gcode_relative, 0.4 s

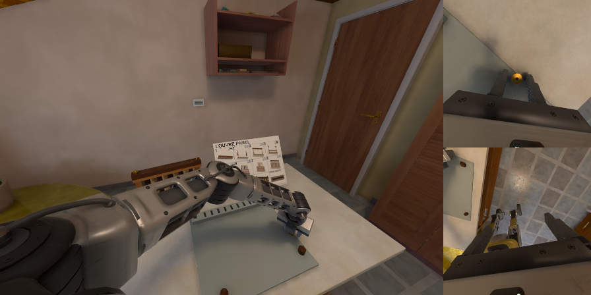R 320 -220 411, 0 0 -100, 0 -100 0, 110. L 608 88 25, 34 -2 -94, -3 -100 1, 38. Base. Head 39 25. Camera 112 58 584, 70 57 -42, 63 -78 0

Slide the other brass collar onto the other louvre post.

T2 G91 G1 X0.2 Y0.3 Z-0.4 A0.1 B0.0 C0.0 S17.3
